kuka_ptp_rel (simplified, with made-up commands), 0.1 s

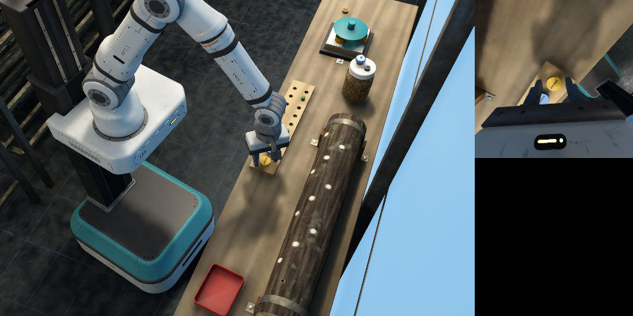R joints -15 27 119 0 34 56, 500 116 33, 1 0 -100, -65 -76 0, 46. Torso joints 478. Base. Camera 839 -567 1161, -30 47 -83, 84 54 0

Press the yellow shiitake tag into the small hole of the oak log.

PTP_REL {A1 0.00, A2 0.05, A3 -0.02, A4 0.01, A5 -0.02, A6 -0.01}
GRIP(7.2)
